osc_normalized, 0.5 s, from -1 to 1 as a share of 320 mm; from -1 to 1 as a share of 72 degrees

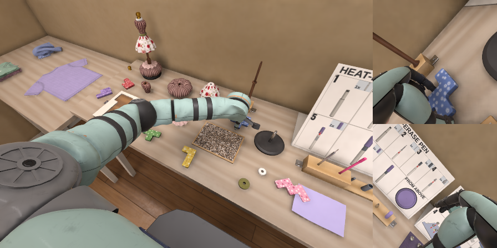R 399 -526 306, 0 0 -100, 100 0 0, 81, tips 13 -10 103, 18 89 104, 3 89 105. L 579 76 12, 0 0 -100, -100 1 0, 30, tips 13 -10 105, 13 -69 105, 5 -36 60. Base. Head 29 48. Camera 99 36 567, 53 33 -78, 48 -87 -4

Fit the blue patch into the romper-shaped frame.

[0.000, 0.000, 0.000, 0.000, 0.000, 0.000, -1.00, 0.000, 0.000, 0.000, 0.000, 0.000, 0.000, 0.000, 0.000, 0.000, 0.002, 0.000, 0.072, 0.000, 0.000, 0.000, 0.62, -0.002, -0.008, 0.000, 0.001, 0.006, 0.000, 0.000, 0.000, -0.010, 0.000, 0.000, 0.000, 0.000, 0.000]
